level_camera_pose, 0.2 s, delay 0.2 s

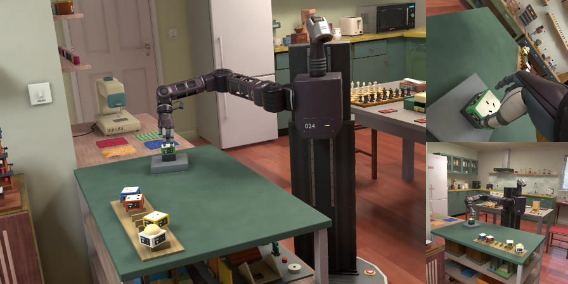R -227 558 2059, -12 99 1, 20 3 -98, 35, tips 14 5 106, 18 78 106, 5 28 68, -11 79 102, -17 32 45. Base. Camera 667, -2 27 96, 100 8 0
R443640765488599501520503402035t500500500i500500500m500500500r500500500l500500500 B500500500

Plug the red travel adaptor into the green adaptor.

R431633747490599500496500400040t499496499i500501499r500501500l500499501
